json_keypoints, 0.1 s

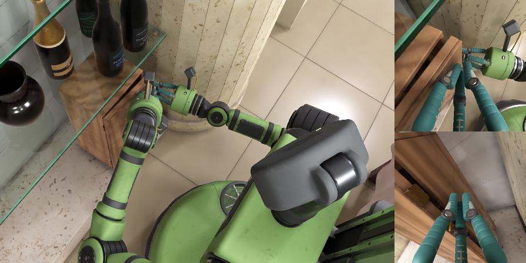R 517 -237 303, 98 20 1, 20 -98 1, 9. L 469 -177 389, 37 -71 -60, -66 -65 37, 11. Camera 178 290 1386, 11 -41 -91, -84 -53 13
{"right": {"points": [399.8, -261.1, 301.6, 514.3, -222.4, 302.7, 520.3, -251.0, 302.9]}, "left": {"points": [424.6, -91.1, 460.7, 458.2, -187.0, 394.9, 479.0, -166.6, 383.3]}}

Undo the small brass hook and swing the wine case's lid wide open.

{"right": {"points": [397.3, -260.3, 290.1, 511.2, -226.1, 309.5, 515.2, -245.7, 310.2]}, "left": {"points": [424.4, -90.8, 460.7, 458.3, -186.5, 394.8, 478.8, -166.3, 383.4]}}
